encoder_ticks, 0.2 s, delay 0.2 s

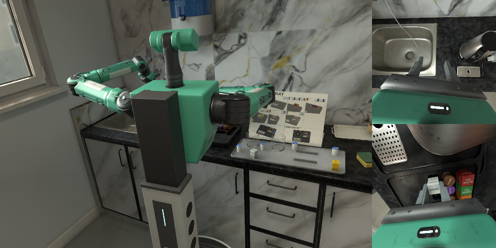R joints 82 10 -96 80 83 -82 -14, 608 42 76, 1 0 -100, 100 -9 1, 28. L joints 134 78 -121 116 81 -68 24, 581 432 345, 59 -1 -81, -22 -96 -15, 56. Torso joints 662. Base. Camera -943 -517 804, 83 40 -39, 40 -91 -10
2977,2159,961,2953,2988,1119,1888,28,3577,2932,667,3373,2971,1272,2325,56,662,0,0,2048

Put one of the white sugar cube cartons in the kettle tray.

2958,2152,953,2939,2972,1135,1884,26,3577,2932,667,3373,2971,1272,2325,56,662,0,0,2048
